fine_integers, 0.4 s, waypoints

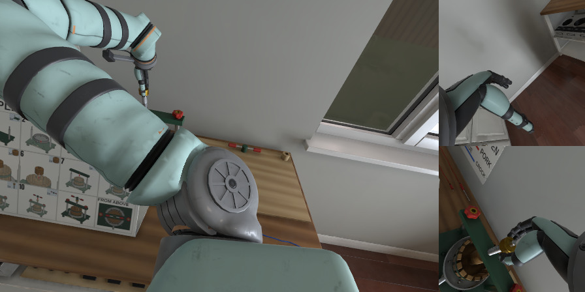R 341 -653 1065, -1 0 -100, 34 -94 0, 35, tips 12 16 104, 18 62 105, 4 63 105. L 395 398 1072, 0 0 -100, -100 0 0, 81, tips 13 10 103, 18 -89 104, 3 -89 105. Base. Head -85 38. Camera 87 -85 1343, -3 -79 -62, -98 -9 17
34123,-65280,106524,-30899,-5457,91,3467,1245,1552,10399,1820,6242,10498,357,6317,10528,39539,39764,107189,22173,-22188,-16,8060,1270,1030,10332,1784,-8900,10427,347,-8949,10526,0,0,0,-14829,6628

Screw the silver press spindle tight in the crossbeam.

34144,-65398,106532,-26359,-17065,28,3452,1262,1485,10400,1821,6236,10501,361,6343,10524,39546,39684,107227,22186,-22200,-11,8060,1270,1030,10332,1784,-8900,10427,347,-8949,10526,-3,2,0,-14817,6627
